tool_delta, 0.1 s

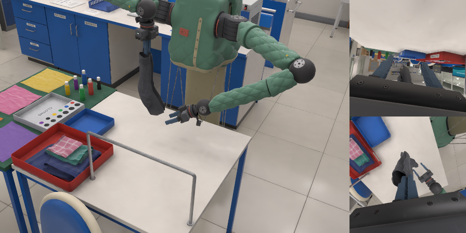R -104 764 1695, 0 100 1, 68 -1 73, 3. L 18 1136 1665, -85 50 18, -26 -9 -96, 69. Base. Camera 1242, 2 56 83, 100 -4 0

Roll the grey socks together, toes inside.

R497502502500500500497 L500500500 B500500500
